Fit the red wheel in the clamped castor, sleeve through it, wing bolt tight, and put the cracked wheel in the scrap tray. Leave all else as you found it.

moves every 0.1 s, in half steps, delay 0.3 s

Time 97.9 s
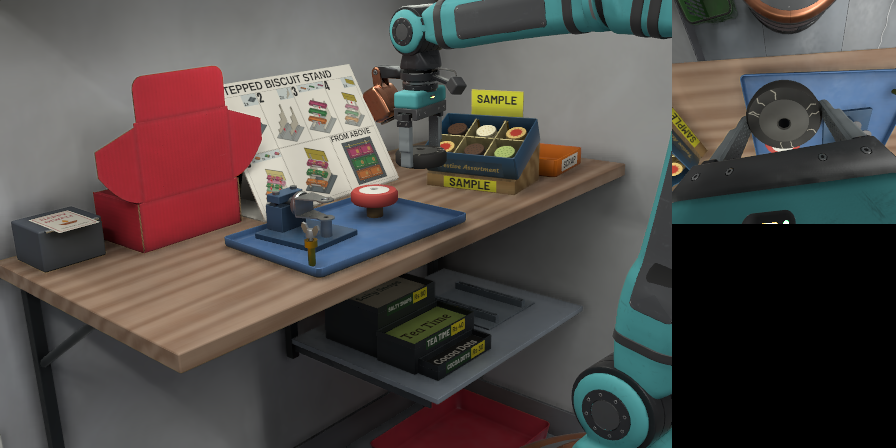C517 R539583612500600501443501418094

R586436590502492499500
R590438590503492498500
R589440591502492496500
R590444593502492496500
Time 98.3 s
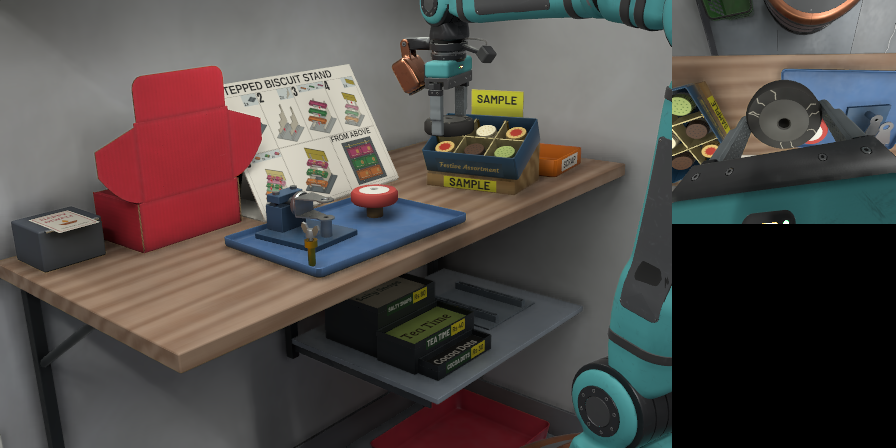C517 R554573628501600501447501415094

R591446593501492497500
R592454595502490499500
R592462598502490499500
R592472598500492500500
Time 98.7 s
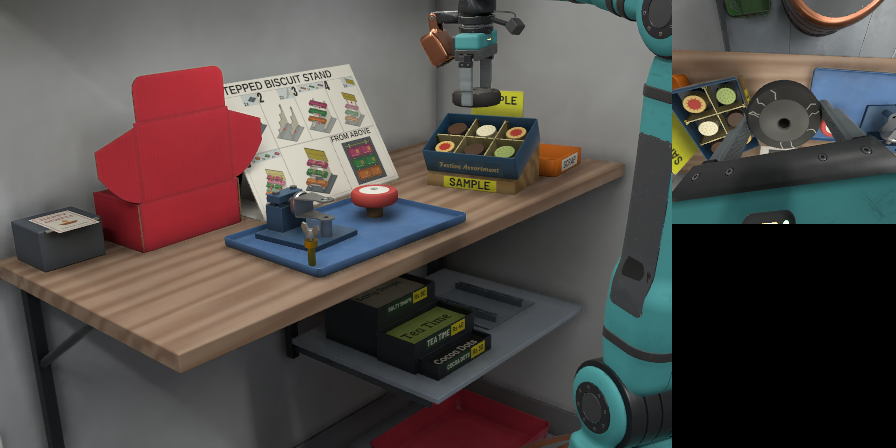C517 R570563644501600502452503413094

R593480601499492498500
R596486600497492499500
R595490601498492501500
R593494598498492501500
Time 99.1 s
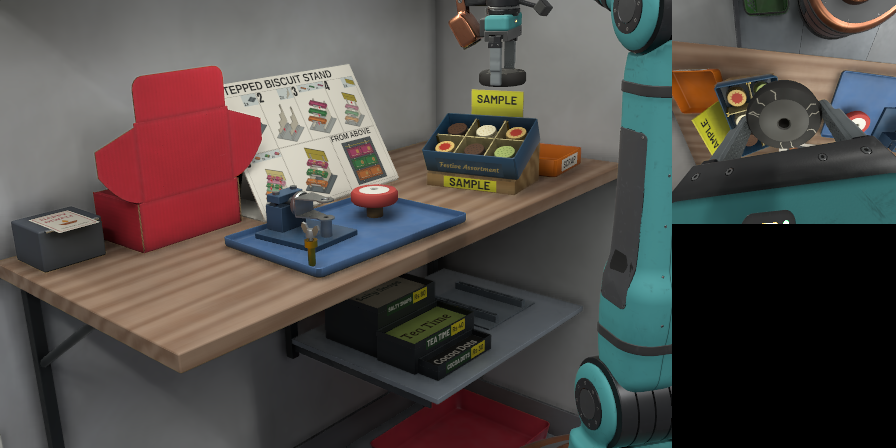C517 R586556661501600502456502410094

R588494594498492501500
R575494579498492501500
R555496559
R533496534
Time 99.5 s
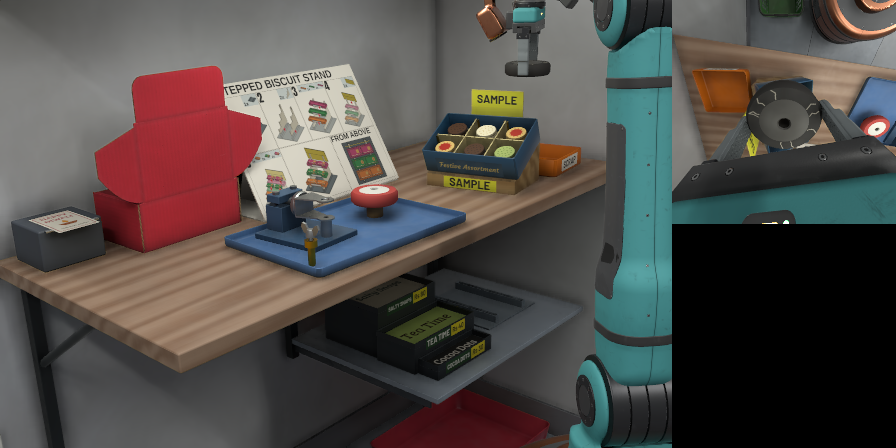C517 R603555679500600500461500408094

R515496516
hold
R499496498
hold
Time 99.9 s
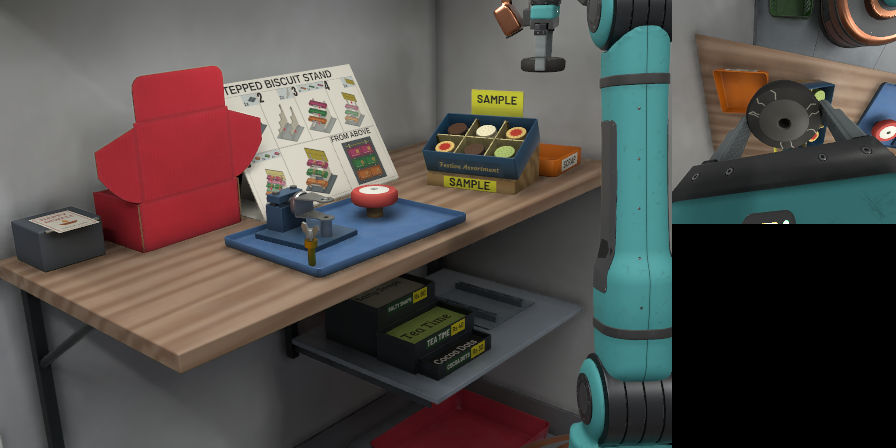C517 R612555690499600500464499407094

hold
hold
hold
R497496497
R496496495
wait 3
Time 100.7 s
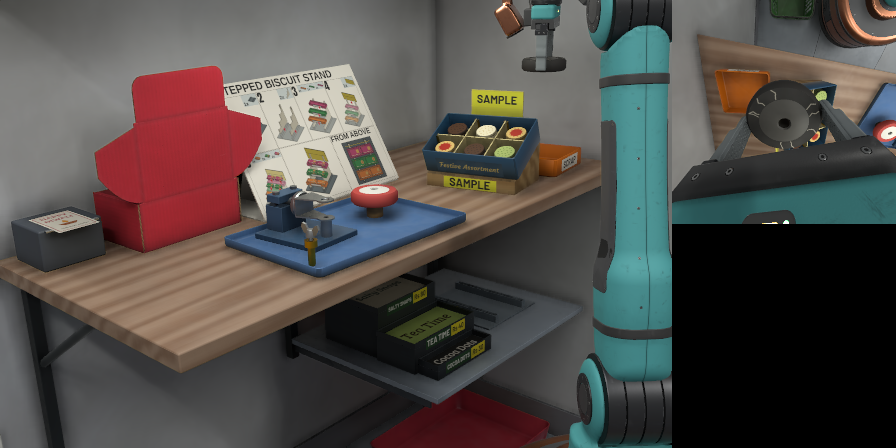C517 R613555690499600500464500407094

R505498517500498500500
R513498540
R526500573500498500500
R534502594500498500500
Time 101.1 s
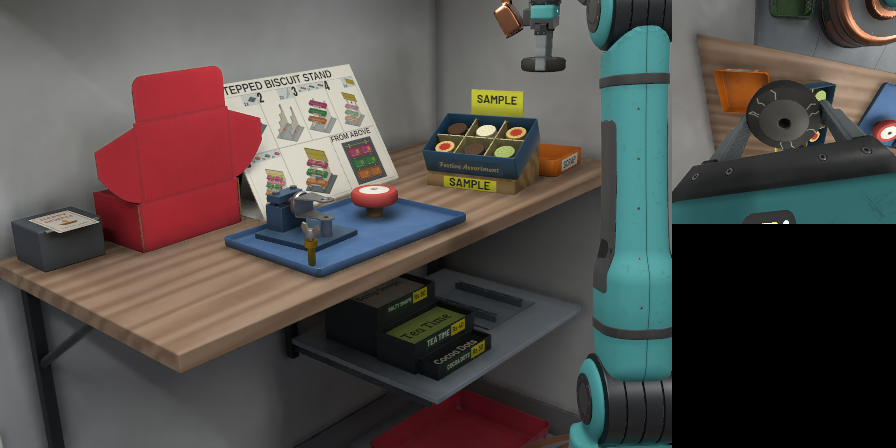C517 R612555689499600500464500407094

R538508605500496500500
R536516606
R530532593501496497500
R521548575
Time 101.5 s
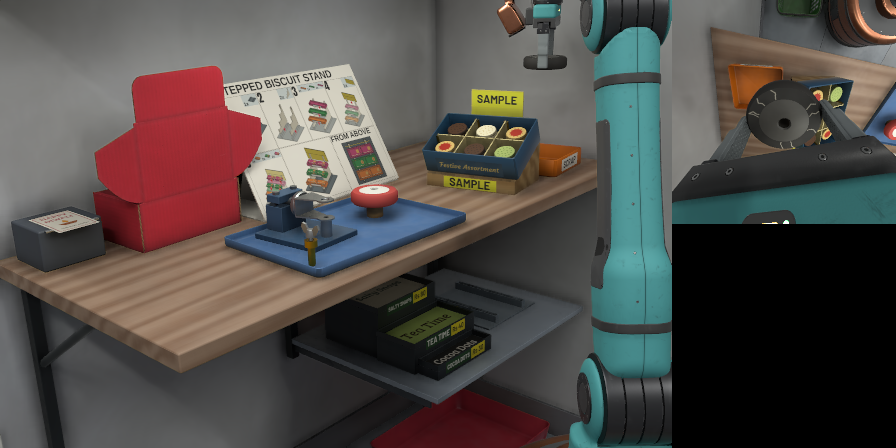C517 R617555703499600499465499406094

R512572551
R504590530
R496608514
R491614503
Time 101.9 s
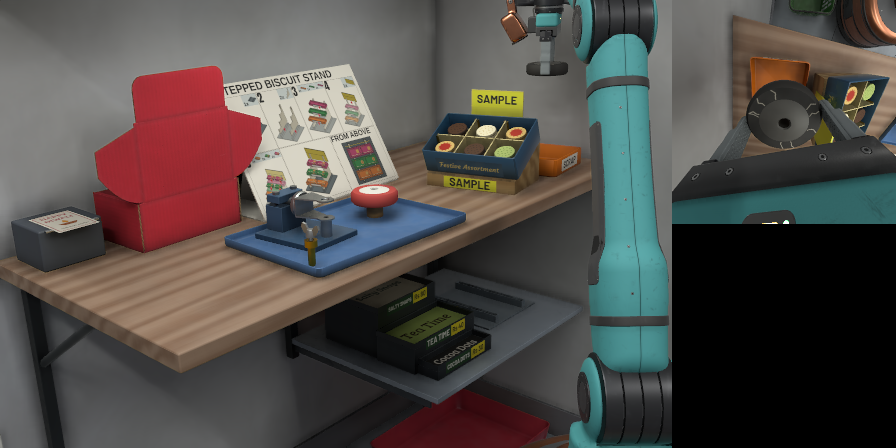C517 R622562719500600499467499406094

R489610498
R490600495
R492576494
R494552496
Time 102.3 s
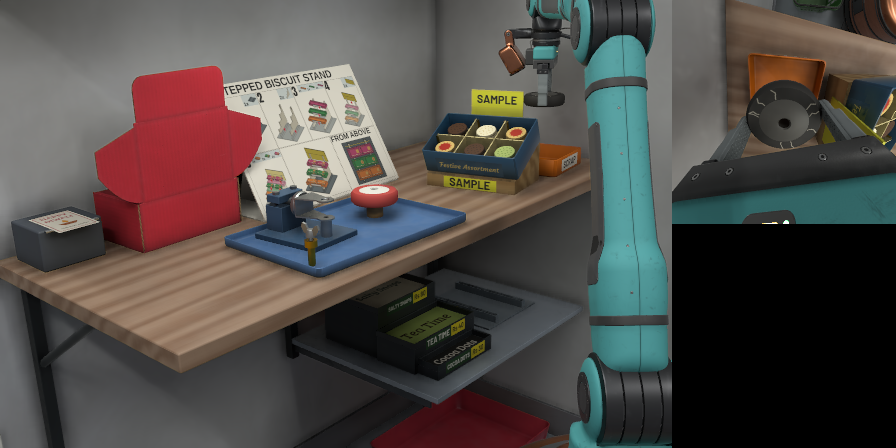C517 R622582723500600500467500406094

R495526498
hold
hold
hold
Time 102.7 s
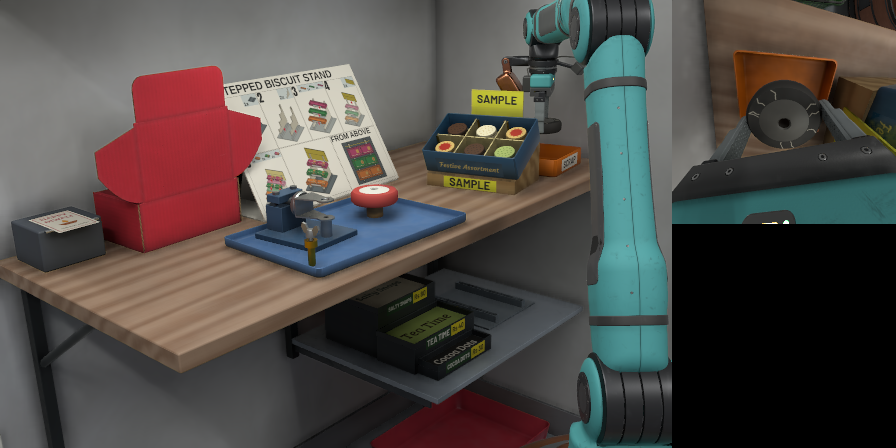C517 R620596722500600500467500406094

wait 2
R503514497
R505536496
R505564496
R504574499
R501570497
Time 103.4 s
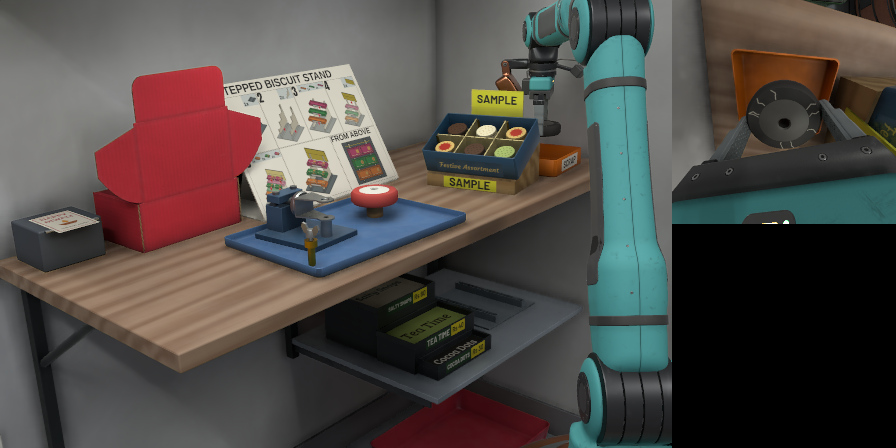C517 R620597722500600500467500406094

R499554498
R499538498
R499526496
R499514498
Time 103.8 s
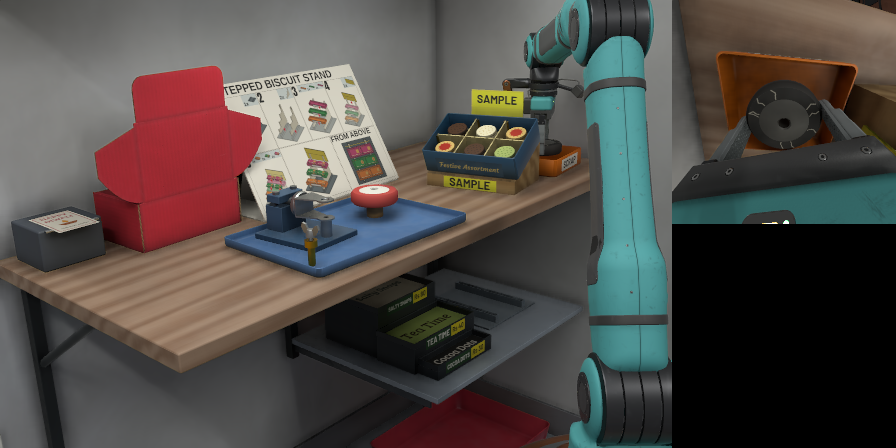C517 R621611722500600500467500406094

hold
hold
hold
R499498498500500500510
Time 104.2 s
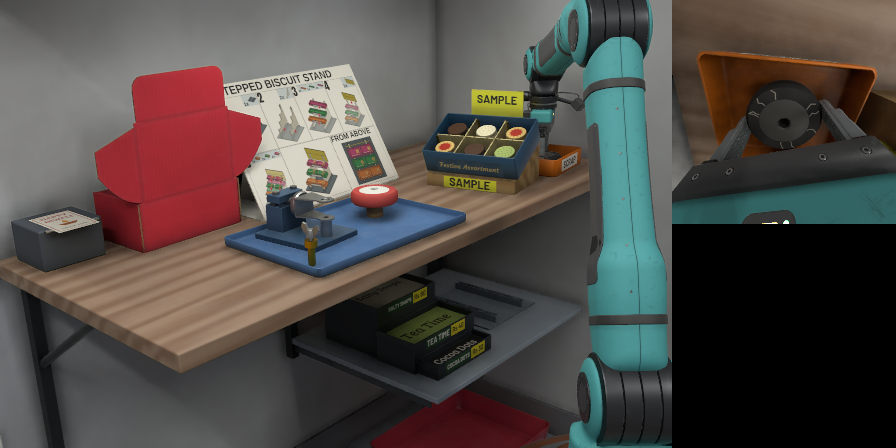C517 R621616722500600500467500406094

R499498498500500500509
hold
hold
R499482496
R499460496
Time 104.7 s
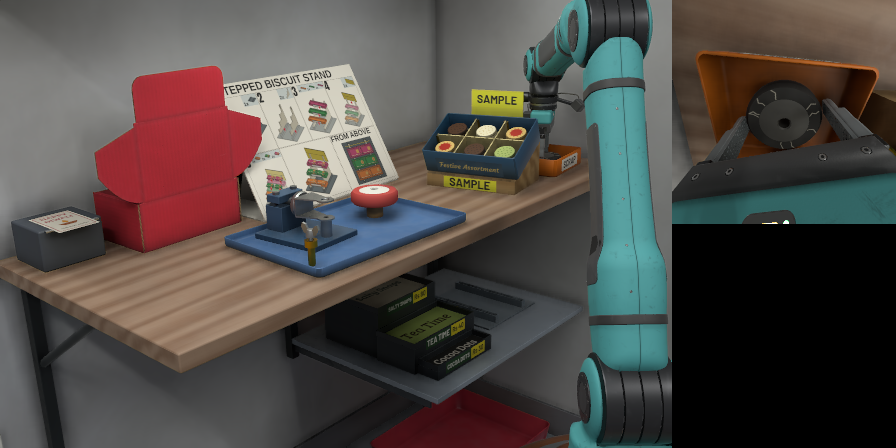C517 R621616722500600500467500406103

R501436497501500502508
R503426497
R515428495499500504500
R533432491496500508500
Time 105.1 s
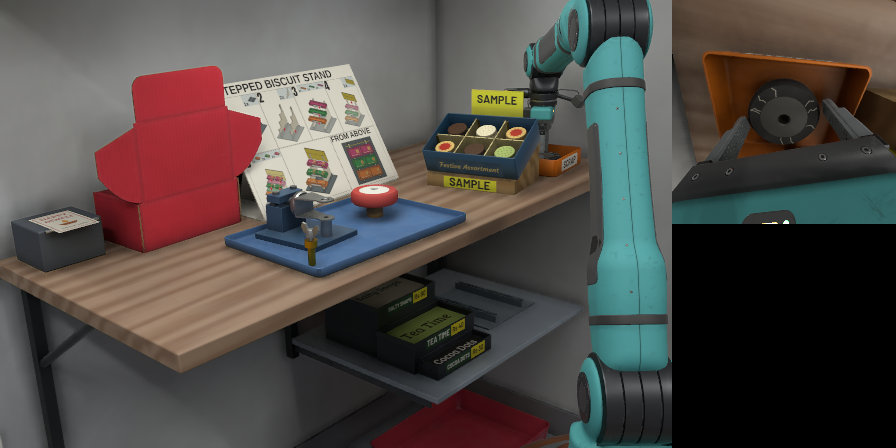C517 R621613722500600500467500406104

R547436484496502512500
R554436473496504514500
R548436462496506514500
R541434454497506514500
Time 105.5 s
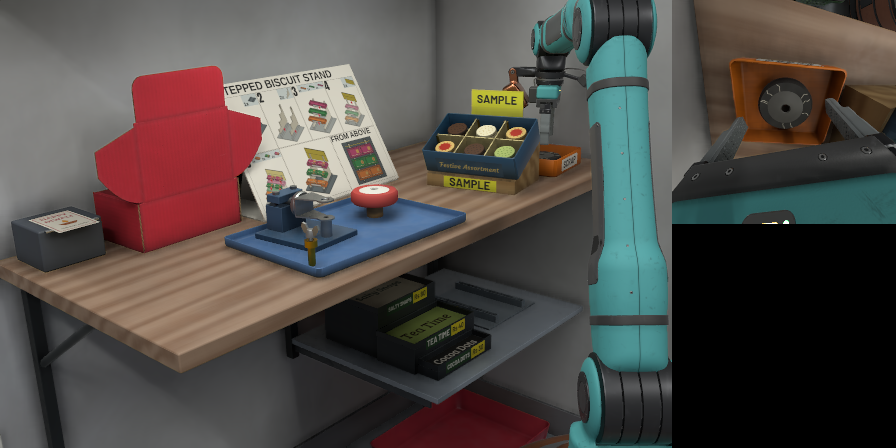C517 R625600721497600498467497406110

R530438448498508511500
R519440442498508511500
R507444435499510509500
R494450431499512509500
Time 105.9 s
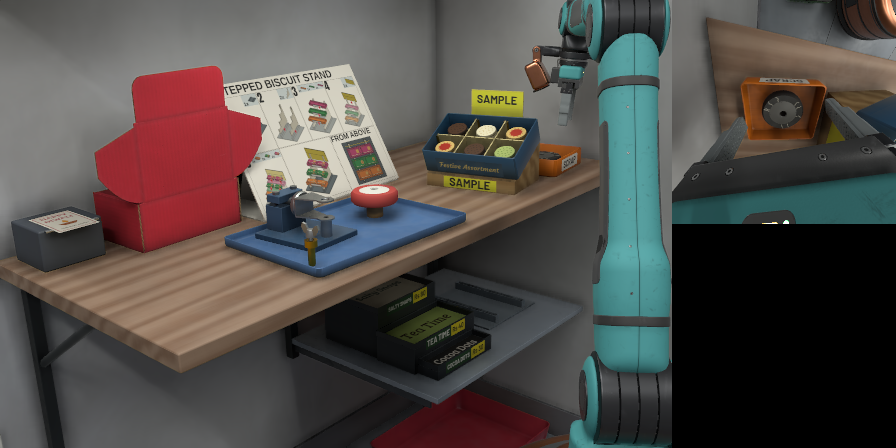C517 R634588714487599497464492407110

R482456427500514506500
R472460423502514504500
R460466415500514500500
R449472405501516497500
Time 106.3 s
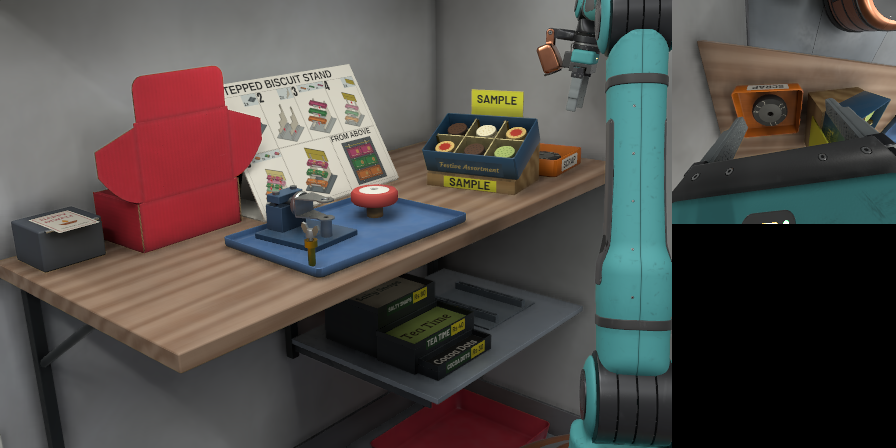C517 R634580704481598497459490409110

R439480396501518497500
R432484389501518497500
R428488387502518496500
R424492387501518494500
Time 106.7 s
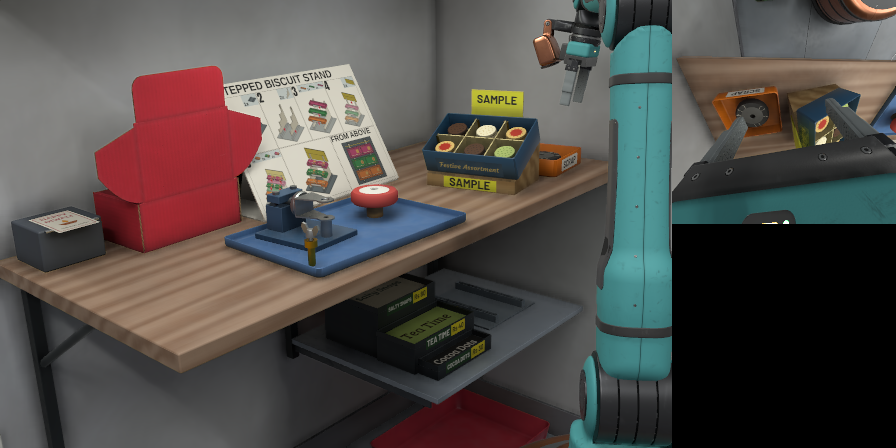C517 R627575689481598500450490414110

R420494388501518494500
R416498390502518496500
R416502393502516496500
R414504397502516496500
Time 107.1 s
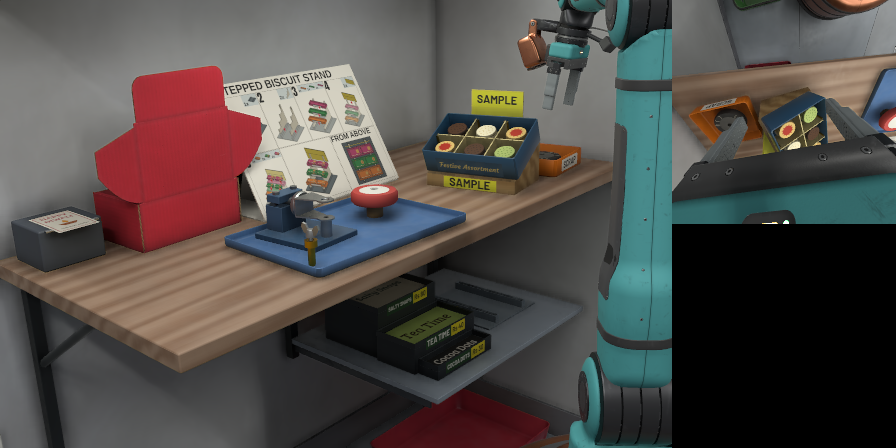C517 R614573670484599503441493420110

R415506407502514496500
R416510415500512497500
R416514428499510496500
R413516442499506496500
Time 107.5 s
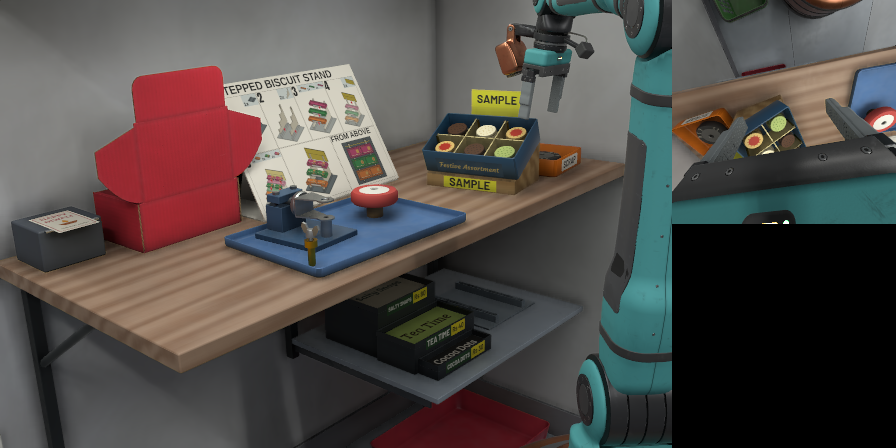C517 R599574651488599505432496426110

R407518458499504496500
R399522466
R389526474497500497500
R379528481497496497500
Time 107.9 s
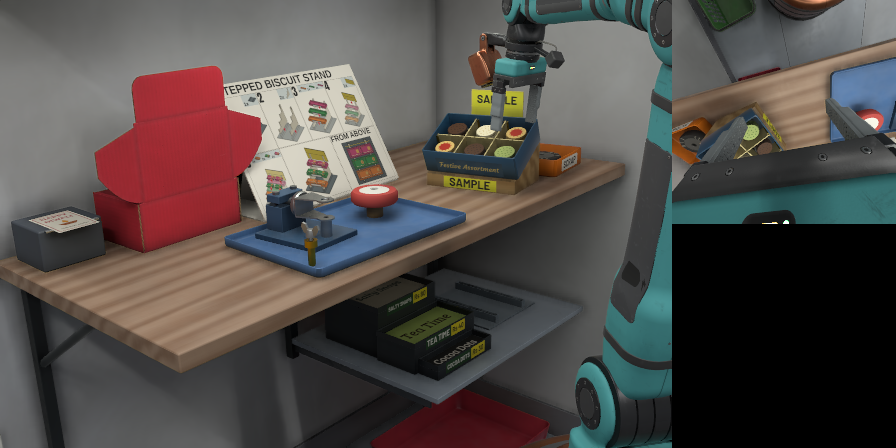C517 R584577639491599506428498430110

R372532489496494496500
R368532495496494496500
R368532496496492496500
R367532500497492497500
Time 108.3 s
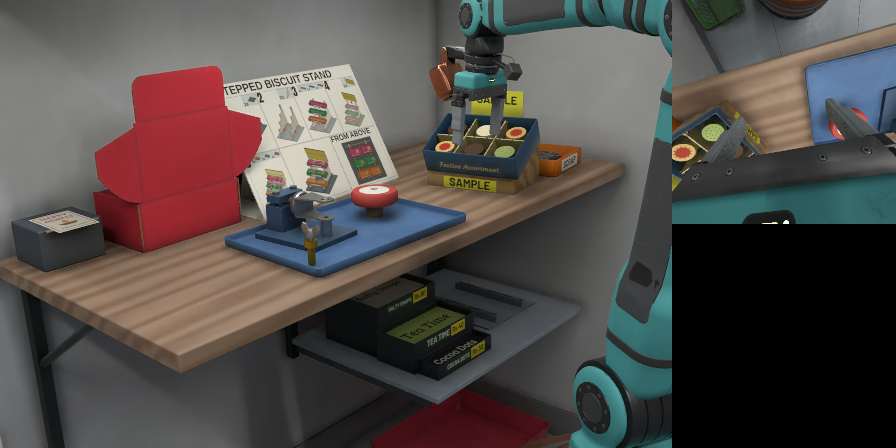C517 R561583634495600504429499430110

R367532501497492497500
R368532501497492497500
R380530502497492497500
R398528501496494498500
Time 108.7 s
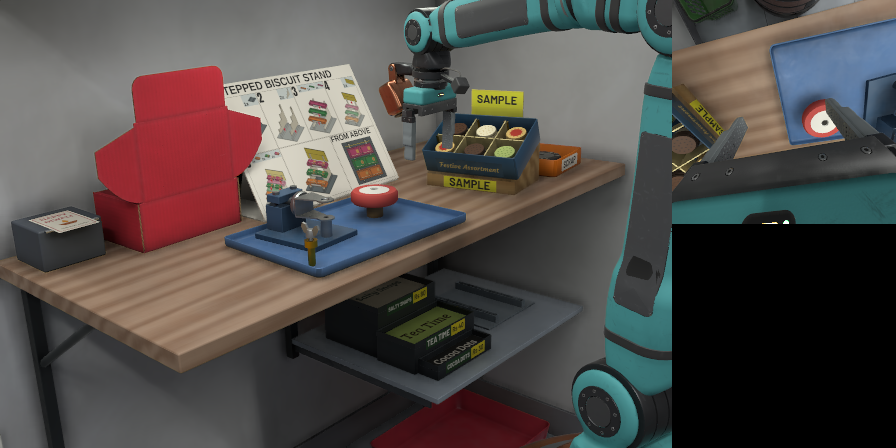C517 R541588634498600502432500427110

R426528501497496500500
R456530501
R480526501
R494516500
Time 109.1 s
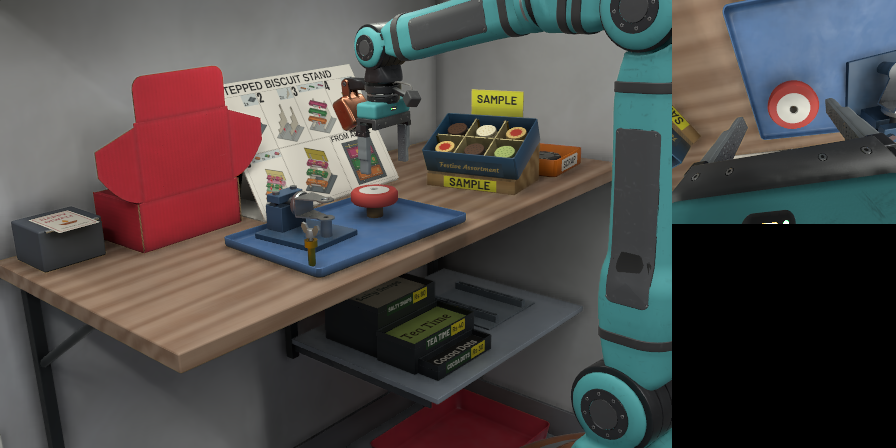C517 R520594634500600501435500424110

hold
hold
hold
hold
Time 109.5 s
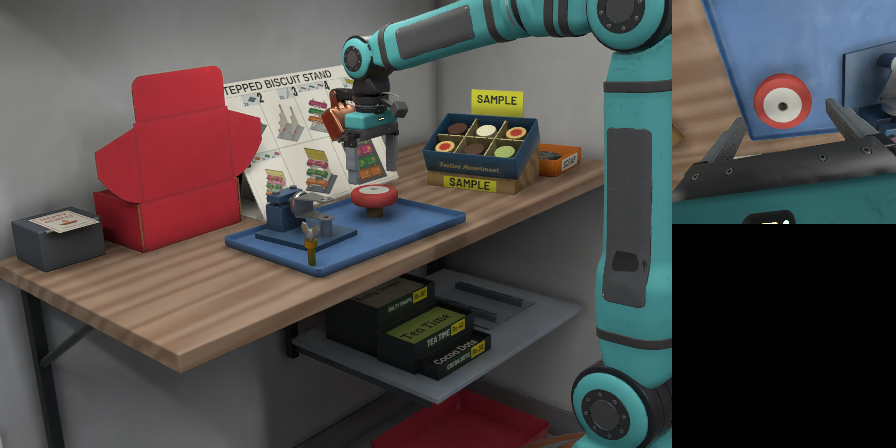C517 R516598634500600500435500424110

hold
R503498500
R504498502
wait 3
R503512500
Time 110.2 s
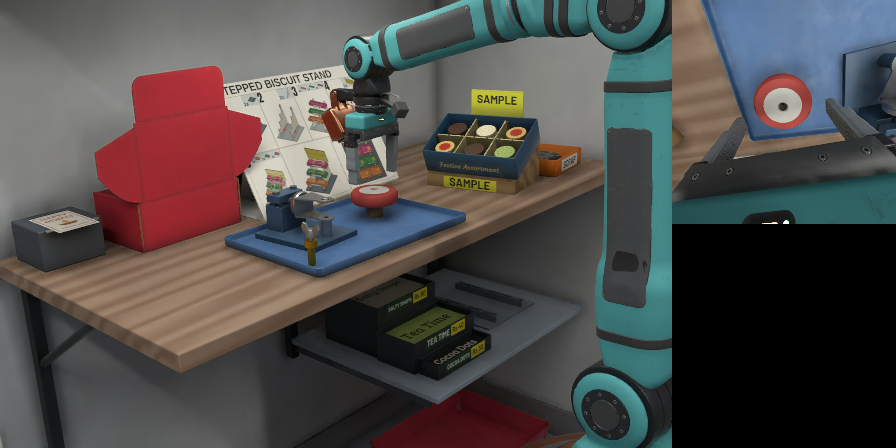C517 R516598635500600500435500424110

R503526500
R503544500
R503548500
R503544497
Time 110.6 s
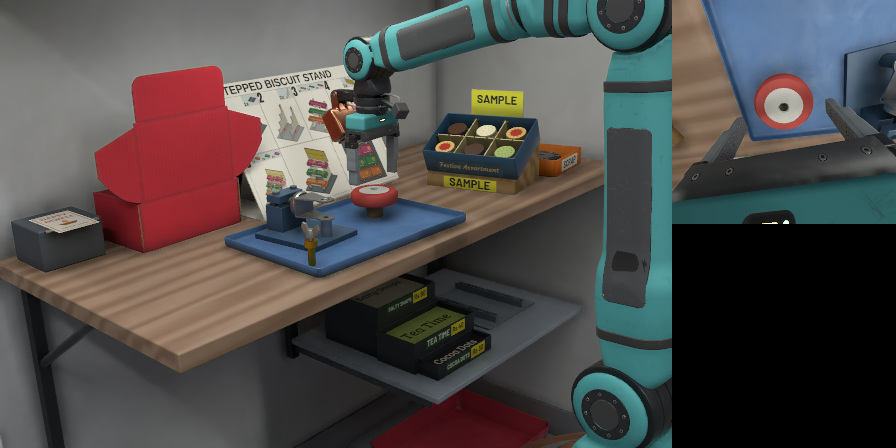C517 R516599635500600500435500424110

R502532499
R502518499
hold
hold
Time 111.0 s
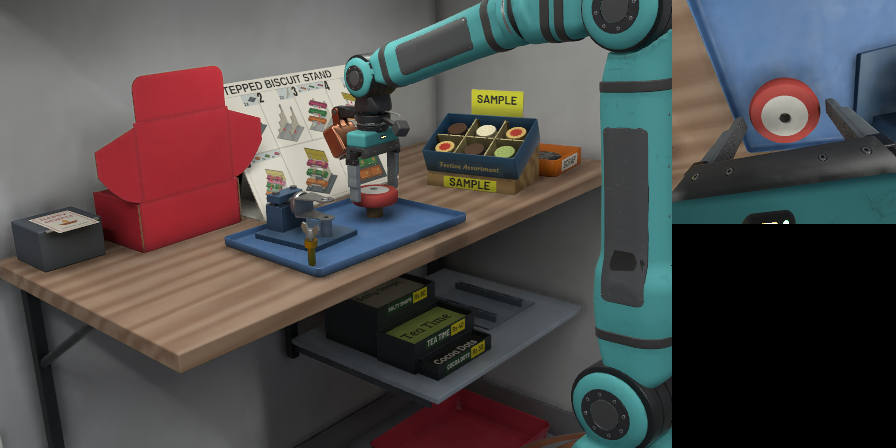C517 R517608635500600500435500424110

R502498499500498500473
hold
hold
hold
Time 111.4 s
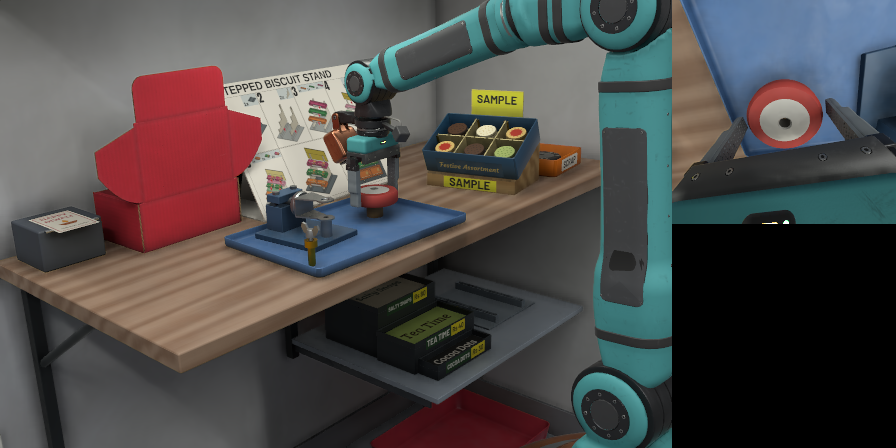C517 R517610635500600500435500424108

R502494499500502500490
R502480499500502500490
R502466496
R501464486
R501474470
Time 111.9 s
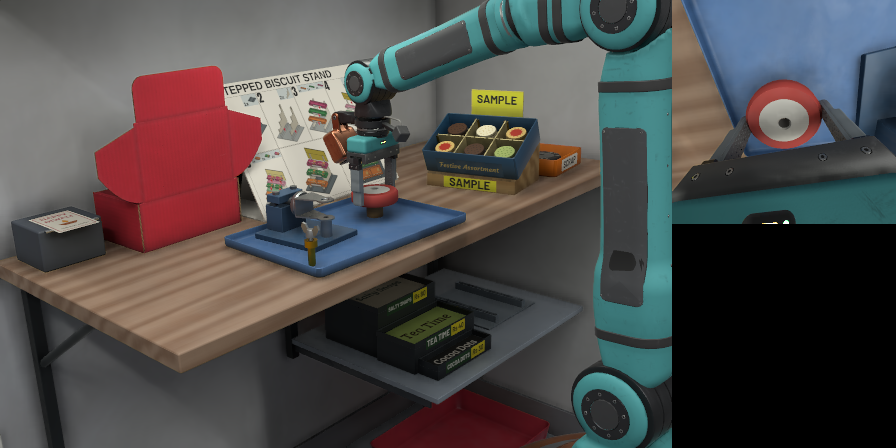C517 R517609635500600500435500424093

R499486438
R497492408
R497496382
R496496372
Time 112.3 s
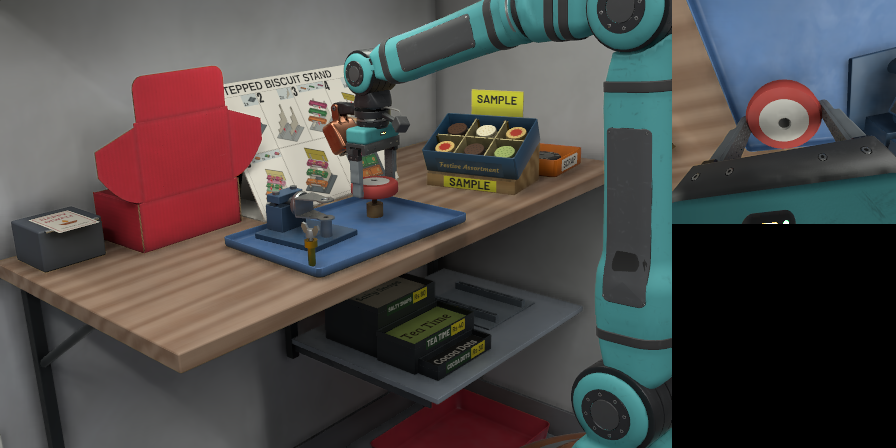C517 R516604632500600500435500424093

R496496372
R496498378
R496498396
R491498416
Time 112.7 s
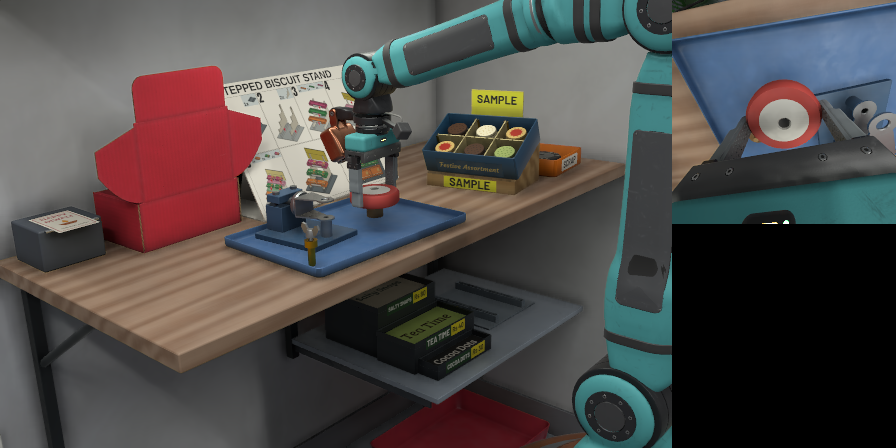C517 R515604609500600501435501424093

R476498434
R459496446
R455498457
R461498467
